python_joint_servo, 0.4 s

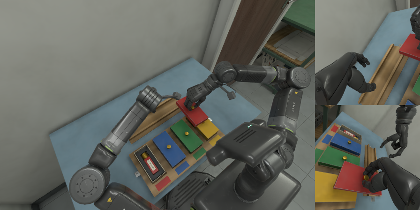R joints 137 61 -102 117 123 -60 -16, 438 -148 936, 0 5 -100, 32 94 5, 12, tips 15 34 124, 23 62 125, 6 60 126, -10 41 61, -22 40 55. L joints 125 27 -85 98 84 -75 45, 553 13 963, -1 0 -100, -87 48 1, 59, tips 15 -10 125, 24 -84 126, 6 -84 125, -10 -40 66, -22 -39 59. Torso joints 125. Base. Camera 206 227 1586, 45 -31 -84, -58 -81 -1
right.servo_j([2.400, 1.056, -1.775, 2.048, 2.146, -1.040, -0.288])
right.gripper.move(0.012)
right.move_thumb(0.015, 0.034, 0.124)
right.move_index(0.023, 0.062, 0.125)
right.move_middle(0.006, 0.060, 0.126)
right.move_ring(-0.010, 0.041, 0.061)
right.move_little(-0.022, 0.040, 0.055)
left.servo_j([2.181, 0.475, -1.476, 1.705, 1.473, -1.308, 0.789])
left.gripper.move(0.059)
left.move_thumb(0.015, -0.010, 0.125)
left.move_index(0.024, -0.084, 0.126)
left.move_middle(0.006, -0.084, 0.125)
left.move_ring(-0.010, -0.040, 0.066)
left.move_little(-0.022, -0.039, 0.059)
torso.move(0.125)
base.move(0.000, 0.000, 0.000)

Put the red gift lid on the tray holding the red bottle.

right.servo_j([2.428, 0.803, -1.781, 2.116, 2.048, -0.849, 0.003])
right.gripper.move(0.000)
right.move_thumb(0.015, 0.039, 0.123)
right.move_index(0.023, 0.060, 0.125)
right.move_middle(0.006, 0.057, 0.124)
right.move_little(-0.021, 0.040, 0.055)
left.servo_j([2.156, 0.529, -1.466, 1.498, 1.525, -1.294, 0.515])
left.move_middle(0.006, -0.085, 0.125)
left.move_little(-0.021, -0.039, 0.060)
